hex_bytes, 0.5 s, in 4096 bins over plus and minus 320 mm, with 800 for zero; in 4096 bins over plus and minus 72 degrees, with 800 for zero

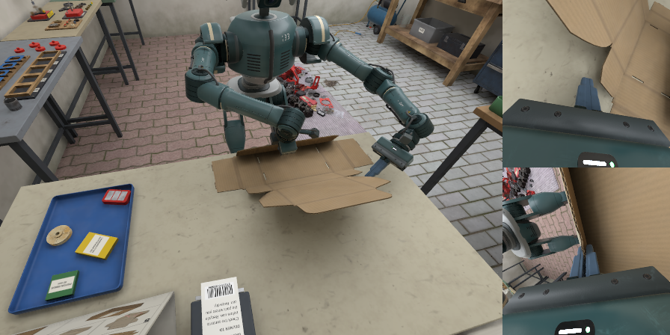R 108 571 638, -1 86 51, 20 50 -84, 3. L 386 585 510, -64 65 -42, -55 0 83, 0. Base. Camera 618, 1 73 68, 100 -1 0

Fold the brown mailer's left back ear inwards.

7FF7728295178037AEFFF8459208437D27FF82CFF2800800800
